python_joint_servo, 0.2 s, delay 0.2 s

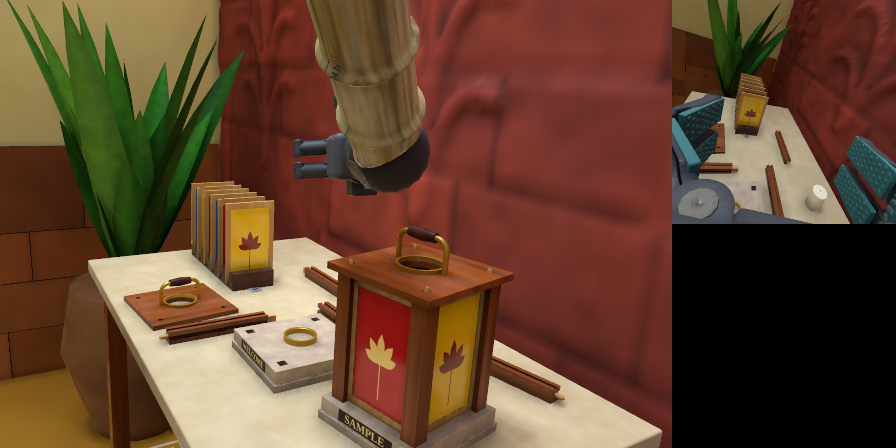R joints 141 55 15 121 51 -37 35, 665 -192 1119, 31 93 -18, 95 -31 4, 112. Torso joints 688. Base. Camera 223 -915 1233, 50 83 -24, 86 -51 5
arm.servo_j([2.459, 0.966, 0.255, 2.108, 0.894, -0.649, 0.617])
arm.gripper.move(0.112)
torso.move(0.688)
base.move(0.000, 0.000, 0.000)

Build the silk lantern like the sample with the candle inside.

arm.servo_j([2.393, 0.847, 0.344, 2.076, 1.089, -0.367, 0.671])
arm.gripper.move(0.078)
